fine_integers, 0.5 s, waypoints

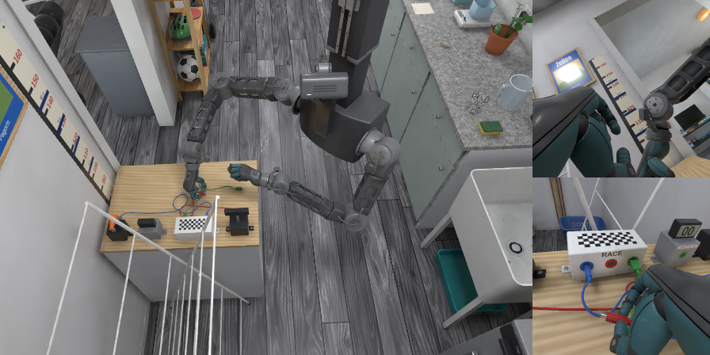R 550 -316 49, -16 36 -92, 98 15 -11, 1, tips 17 34 106, 19 55 108, 7 45 63, -10 43 56. L 441 -213 196, 47 -73 -49, -26 42 -87, 11, tips 18 -28 106, 17 -66 108, 6 -43 74, -10 -40 66. Base. Camera 975 535 1524, -39 -39 -83, -68 73 -2
54999,-31590,4902,-18206,-20842,-2376,65,1727,3422,10639,1908,5518,10805,673,4457,6308,-995,4292,5579,44101,-21324,19633,-6974,23939,-13911,1122,1764,-2817,10626,1741,-6563,10764,632,-4314,7377,-1010,-4036,6555,0,0,0

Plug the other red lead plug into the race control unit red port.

57114,-31808,4902,-24235,-13907,-3698,99,1877,4677,9983,2151,4360,10037,672,4460,6302,-991,4209,5632,44059,-21315,19586,-6938,23976,-13855,1175,1801,-2839,10603,1739,-6622,10739,630,-4325,7398,-1008,-4036,6565,-6,1,-1
